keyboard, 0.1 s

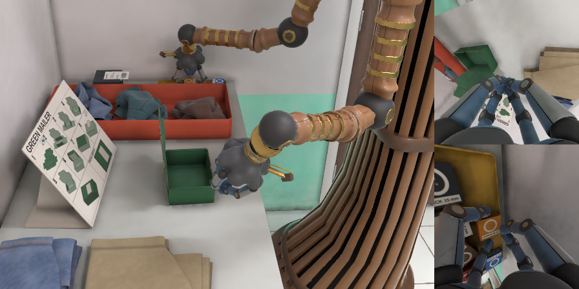R -99 923 2062, -1 82 57, 68 -41 60, 44, tips 0 -60 179, 0 -8 168, -8 4 170, -60 0 179. L 29 778 1041, -39 83 39, 51 55 -66, 0, tips 0 7 179, 11 -1 181, 3 -12 181, -7 -4 179. Base. Camera 976, 1 53 85, 100 -2 0

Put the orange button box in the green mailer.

R> f2 x16 middle 1 -1 -1
